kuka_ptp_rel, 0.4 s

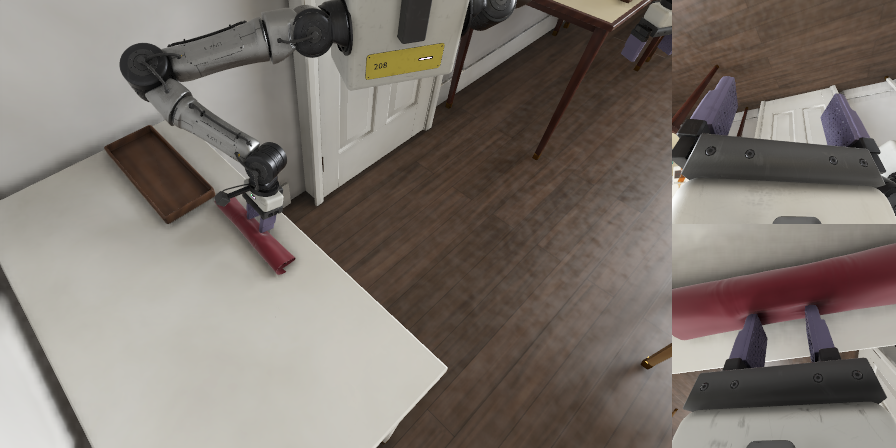R joints 20 88 -48 133 54 -78 -63, 317 -443 33, 11 -24 -97, -91 -42 0, 44. L joints 42 115 -33 119 112 -91 13, 288 534 313, 0 0 -100, 0 -100 0, 94. Torso joints 265. Base. Camera 980 -432 860, -58 16 -80, 27 96 0

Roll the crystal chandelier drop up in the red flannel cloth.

R: PTP_REL {A1 2.14, A2 1.84, A3 2.68, A4 -0.63, A5 8.04, A6 -1.99, A7 14.95}
R: GRIP(70.3)
L: PTP_REL {A1 0.02, A2 0.03, A3 -0.02, A4 -0.07, A5 -0.01, A6 -0.03, A7 -0.09}
